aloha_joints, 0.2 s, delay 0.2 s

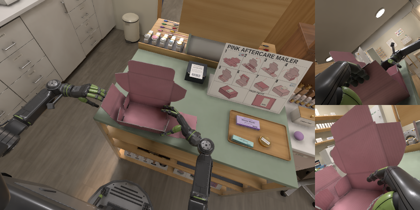R joints 13 22 -5 87 101 -60 -16, 487 -119 923, -11 92 -38, 92 24 31, 96, tips 15 -14 122, 21 100 125, 4 124 121, -9 107 121, -28 96 106. L joints 24 41 -18 74 132 -78 -89, 469 204 941, 12 -77 -62, -10 62 -78, 74, tips 15 -2 124, 21 -90 126, 3 -92 125, -13 -91 122, -27 -93 108. Torso joints 455. Base. Camera 146 -167 1580, 54 13 -83, 32 -95 5
[0.414, 0.710, -0.317, 1.297, 2.305, -1.363, -1.559, 0.77, 0.015, -0.002, 0.124, 0.021, -0.090, 0.126, 0.003, -0.092, 0.125, -0.013, -0.091, 0.122, -0.027, -0.093, 0.108, 0.222, 0.390, -0.089, 1.518, 1.757, -1.049, -0.275, 1.00, 0.015, -0.014, 0.122, 0.021, 0.100, 0.125, 0.004, 0.124, 0.121, -0.009, 0.107, 0.121, -0.028, 0.096, 0.106, 0.455, 0.000, 0.000, 0.000]

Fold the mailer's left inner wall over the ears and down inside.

[0.439, 0.709, -0.367, 1.408, 2.257, -1.256, -1.468, 0.77, 0.015, -0.003, 0.124, 0.021, -0.090, 0.126, 0.004, -0.091, 0.124, -0.013, -0.092, 0.122, -0.027, -0.093, 0.108, 0.224, 0.392, -0.090, 1.518, 1.755, -1.049, -0.267, 1.00, 0.015, -0.014, 0.122, 0.021, 0.100, 0.125, 0.004, 0.124, 0.121, -0.011, 0.107, 0.121, -0.028, 0.096, 0.107, 0.454, 0.000, 0.000, 0.000]
